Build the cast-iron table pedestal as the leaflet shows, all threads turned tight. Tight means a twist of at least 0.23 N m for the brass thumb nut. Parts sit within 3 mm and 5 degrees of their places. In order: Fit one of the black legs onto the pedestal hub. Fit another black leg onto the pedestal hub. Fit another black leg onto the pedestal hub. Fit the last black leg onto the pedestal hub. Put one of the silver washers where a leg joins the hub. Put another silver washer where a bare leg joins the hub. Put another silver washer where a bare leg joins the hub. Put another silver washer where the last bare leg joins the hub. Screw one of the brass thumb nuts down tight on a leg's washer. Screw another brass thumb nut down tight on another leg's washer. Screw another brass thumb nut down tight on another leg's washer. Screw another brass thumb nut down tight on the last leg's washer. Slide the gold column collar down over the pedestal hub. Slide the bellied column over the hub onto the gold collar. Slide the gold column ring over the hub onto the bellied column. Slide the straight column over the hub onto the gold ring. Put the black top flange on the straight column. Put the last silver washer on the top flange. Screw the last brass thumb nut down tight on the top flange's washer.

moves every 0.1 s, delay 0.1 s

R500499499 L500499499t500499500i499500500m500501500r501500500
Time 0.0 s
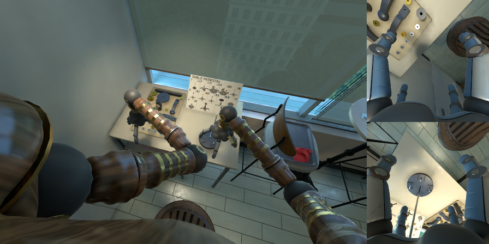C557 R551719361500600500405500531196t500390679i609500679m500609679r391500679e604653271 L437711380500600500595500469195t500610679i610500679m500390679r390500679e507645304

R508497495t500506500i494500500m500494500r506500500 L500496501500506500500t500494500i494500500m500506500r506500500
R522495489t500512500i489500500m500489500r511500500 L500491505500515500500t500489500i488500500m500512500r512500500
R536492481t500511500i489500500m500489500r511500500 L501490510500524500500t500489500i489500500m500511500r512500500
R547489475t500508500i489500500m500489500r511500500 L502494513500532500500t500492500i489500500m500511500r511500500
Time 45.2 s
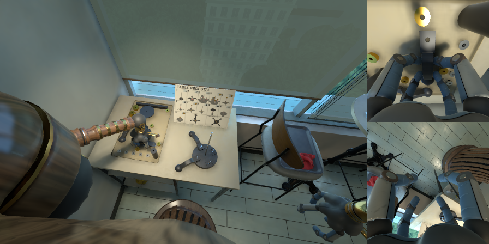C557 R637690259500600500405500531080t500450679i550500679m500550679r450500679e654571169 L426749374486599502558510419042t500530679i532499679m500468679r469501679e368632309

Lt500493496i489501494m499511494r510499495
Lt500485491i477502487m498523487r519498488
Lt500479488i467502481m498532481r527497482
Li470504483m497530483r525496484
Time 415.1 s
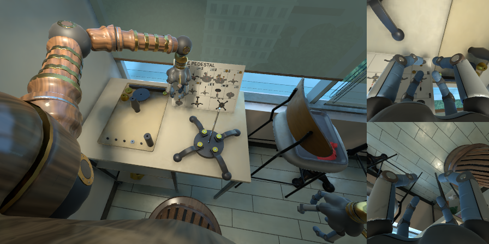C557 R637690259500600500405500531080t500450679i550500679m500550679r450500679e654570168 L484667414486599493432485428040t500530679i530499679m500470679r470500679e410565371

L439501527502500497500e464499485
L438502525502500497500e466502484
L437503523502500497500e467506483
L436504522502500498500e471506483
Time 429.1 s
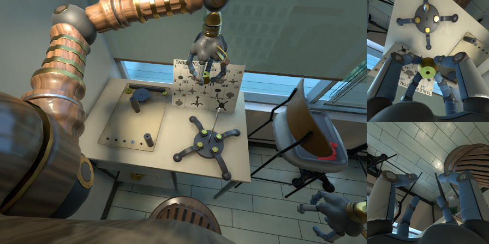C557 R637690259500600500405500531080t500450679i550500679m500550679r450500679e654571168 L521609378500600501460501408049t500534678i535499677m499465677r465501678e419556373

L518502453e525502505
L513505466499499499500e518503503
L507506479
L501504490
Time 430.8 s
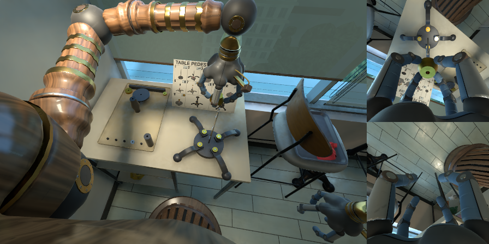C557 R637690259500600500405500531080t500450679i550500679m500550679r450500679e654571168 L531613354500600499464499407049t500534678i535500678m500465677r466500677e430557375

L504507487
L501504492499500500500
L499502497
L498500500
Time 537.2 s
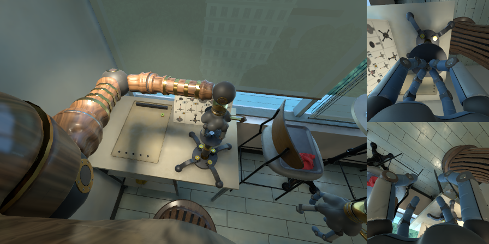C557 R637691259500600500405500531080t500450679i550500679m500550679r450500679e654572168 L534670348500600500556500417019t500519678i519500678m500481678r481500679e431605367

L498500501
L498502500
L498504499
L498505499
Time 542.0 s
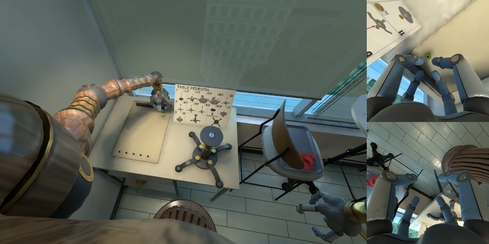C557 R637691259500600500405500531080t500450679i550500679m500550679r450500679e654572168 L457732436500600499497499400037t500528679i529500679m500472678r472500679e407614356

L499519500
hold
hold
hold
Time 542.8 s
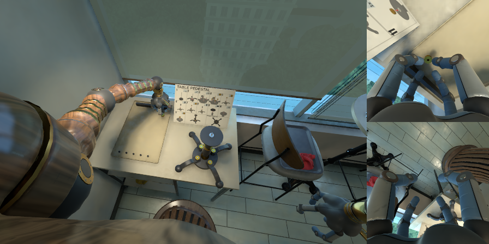C557 R637692259500600500405500531080t500450679i550500679m500550679r450500679e654572168 L456740437500600500496500400037t500528679i529500679m500472678r472500679e414619355

L499523498
L499525498
L499521499501499501500
L499515499
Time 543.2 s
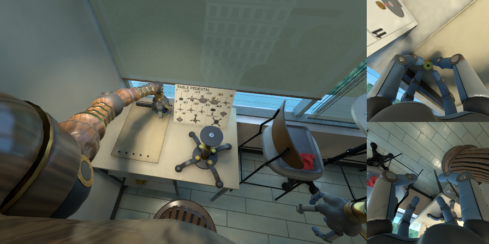C557 R637692259500600500405500531080t500450679i550500679m500550679r450500679e654572168 L456750436500600500496500400037t500528679i529500679m500472678r472500679e421624354

L499508500
hold
hold
hold
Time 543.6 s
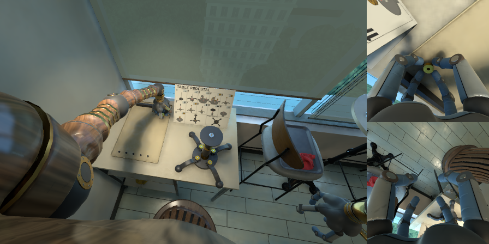C557 R637692259500600500405500531080t500450679i550500679m500550679r450500679e654572168 L456753437499600501497501400037t500528678i529500678m500472678r472500679e426626354

Lt500498500i498500500m500502500r502500500
Lt500496500i496500500m500504500r505500500
hold
Lt500495500i496500500m500504500r505500500
Lt500496500i496500500m500504500r505500500
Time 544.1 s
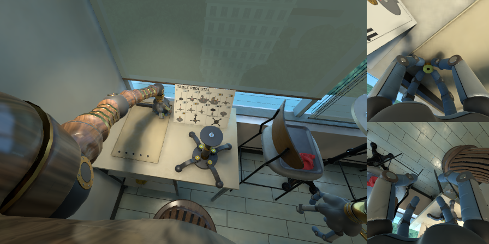C557 R637692259500600500405500531080t500450679i550500679m500550679r450500679e654572168 L456753437499600501497501400030t500525678i525500678m500475679r475500679e426626354

Lt500501500i496500500m500504500r505500500
Li495500500m500501500r501500499
Lt500497499i497499499m500503499r504500498
Lt500493498i493499496m500507496r509500496
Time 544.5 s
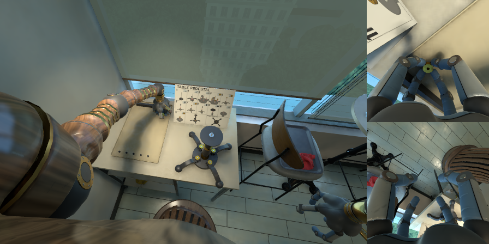C557 R637692259500600500405500531080t500450679i550500679m500550679r450500679e654572168 L456753437499600501497501400028t500525679i522501679m500477679r477500680e426626354

Lt500490496i490499494m500512494r514500493
L499500498i489500494m500512494
hold
L499498498
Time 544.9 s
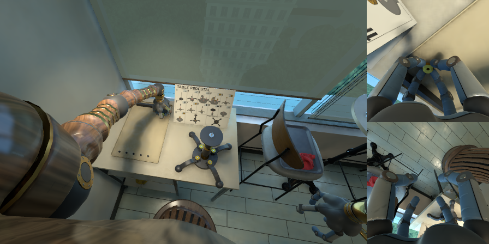C557 R637692259500600500405500531080t500450679i550500679m500550679r450500679e654572168 L456753437499600501497501400024t500522678i521501678m500478678r478500679e426626354

L499493498
L499485498
L499475492500499499500t500495498i493499497m499508496r509500496e471488501
L499468484500497499500i493499496r510500495e460485499
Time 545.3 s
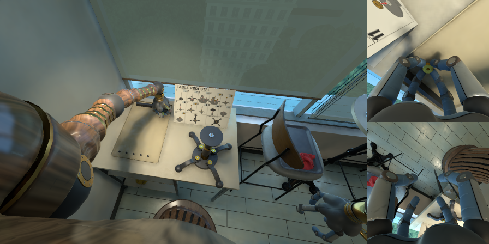C557 R637692259500600500405500531080t500450679i550500679m500550679r450500679e654572168 L456749436499600501497501400024t500522678i521501678m501478678r478500679e421625354

L500468474500495500500t500494497i491499496m499510495r511500495
L503472466499493500500t500493496i490499495r512500494
L504473460499491499500t500492496m499511495r513501494
L507468456499490499500m499511494e464492486
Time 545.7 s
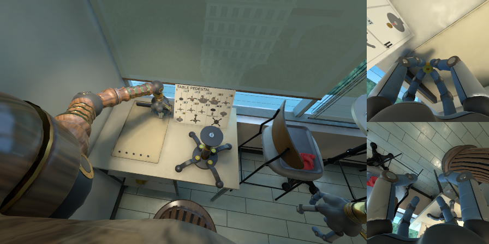C557 R637691259500600500405500531080t500450679i550500679m500550679r450500679e654572168 L458736424499600501506501400024t500522678i522500678m500478678r478500679e402619350

L511465452499489500500e468491487
L514463451499488500500e474493487
L516463452498488500500e480496488
L519462454498488499500e485497491
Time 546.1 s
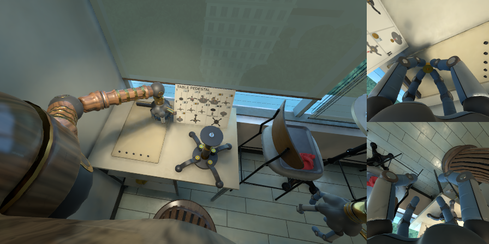C557 R637691259500600500405500531080t500450679i550500679m500550679r450500679e654572168 L463720404499600502523502403024t500522678i522500678m500478678r478500679e386616343

L522462455498488499500e491499494
L524462457499488500500e497500497
L527462458499487500500e502502500
L529462459499487500500e507504503
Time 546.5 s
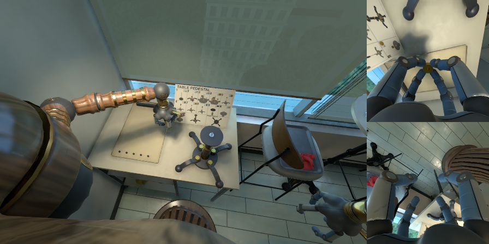C557 R637691259500600500405500531080t500450679i550500679m500550679r450500679e654572169 L473704385500600502540501408024t500522678i522500678m500478678r478500679e380615339

L530462460499488500500e513506506
L532462462499488500500e518506510
L534462464498488500500e524507514
L536462466499488500500e530507516
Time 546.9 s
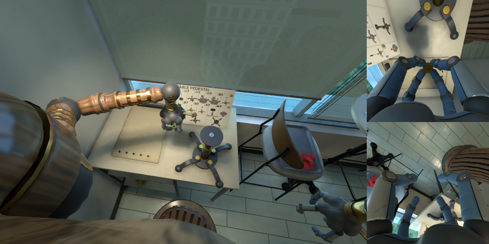C557 R637691259500600500405500531080t500450679i550500679m500550679r450500679e654572169 L486687368500600501557501418024t500522678i522500678m500478678r478500679e384617341

L538463468499488500500e534492527
L542463471499488500500e541485534
L544465475499489500500e546476538
L546468479499490500500e550476535
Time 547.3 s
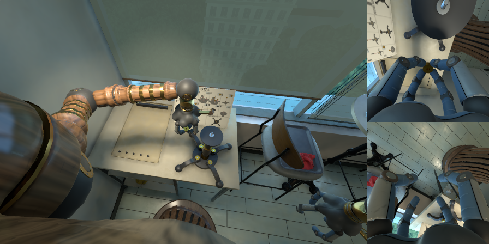C557 R637691259500600500405500531080t500450679i550500679m500550679r450500679e654572169 L504671354500600500571501429024t500522678i522500678m500478678r478500679e399615352

L546471483499491500500e553486526
L545480488500493499500e552497516
L540489493500495499500i490498495e545499511
L529499496e532500506
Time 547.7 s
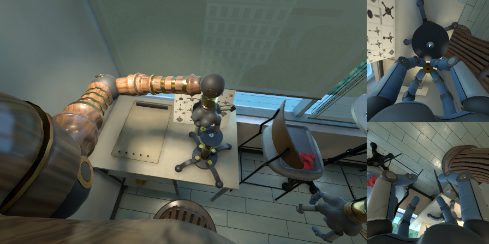C557 R637692259500600500405500531080t500450679i550500679m500550679r450500679e653572168 L524661348499600500579501439024t500522678i522500678m500478678r478500679e421608363

L516504499
L505503500
hold
hold
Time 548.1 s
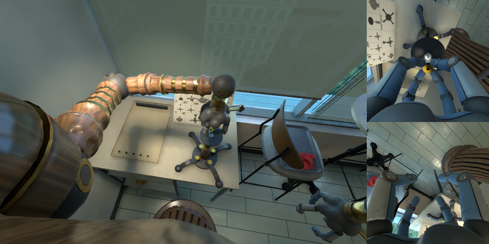C557 R637691259500600500405500531080t500450679i550500679m500550679r450500679e653572168 L531661348499600500580500440024t500522678i522500678m500478678r478500679e430609365

hold
L503505500
L507510500
L506511500
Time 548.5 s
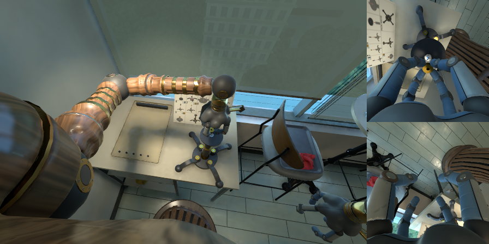C557 R637691259500600500405500531080t500450679i550500679m500550679r450500679e654572169 L532663348500600500580500440024t500522678i522500678m500478678r478500679e430609365

L502508500501500500500
L499504500
L498502499
L498501499m499510495r513500493
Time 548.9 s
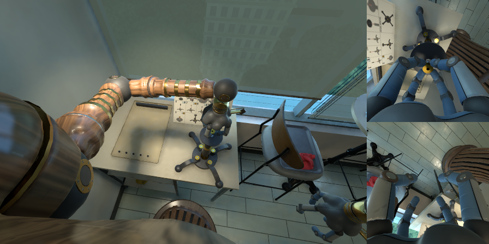C557 R637691259500600500405500531080t500450679i550500679m500550679r450500679e653572168 L534666348499600500580501440024t500522678i522500678m500478678r478500679e432611364

L499501500t501492495
L498501500
hold
L498500498
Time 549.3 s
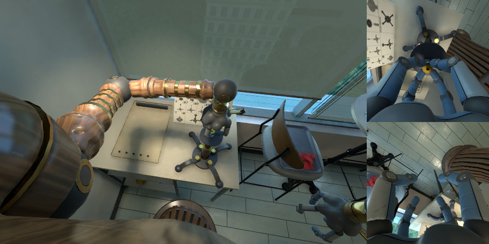C557 R637691259500600500405500531080t500450679i550500679m500550679r450500679e653572168 L534667349500600500580501440024t500521678i522500678m501478678r478499679e432611364

L498501497
L499501498
L500501499
L500501500t501493497m498511495
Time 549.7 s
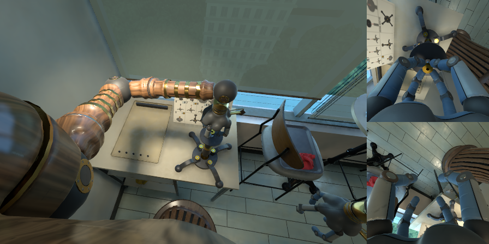C557 R637691259500600500405500531080t500450679i550500679m500550679r450500679e653572169 L534668348500600500580501440024t500521677i522500678m501478678r478499679e432612364

hold
L498500500
L497501500
hold
